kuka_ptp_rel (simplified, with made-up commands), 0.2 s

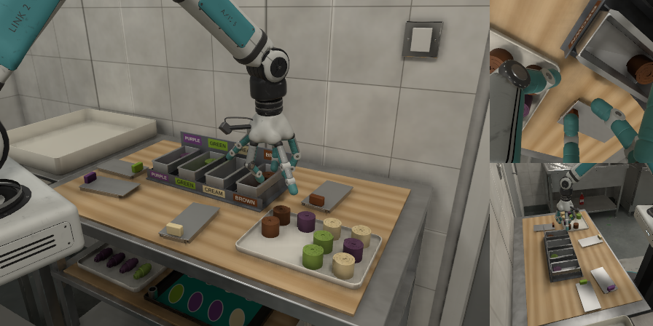R joints 10 32 100 3 44 -4, 615 -82 111, 8 2 -100, 99 -14 8, 46, tips 0 -31 146, 113 -36 129, 18 25 146, -19 25 147, -113 -37 129. Torso joints 713. Base. Camera -31 -641 492, 65 65 -39, 70 -71 -2

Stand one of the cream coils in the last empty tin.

PTP_REL {A1 4.33, A2 2.03, A3 -3.45, A4 -0.29, A5 2.71, A6 -1.54}
GRIP(46.5)
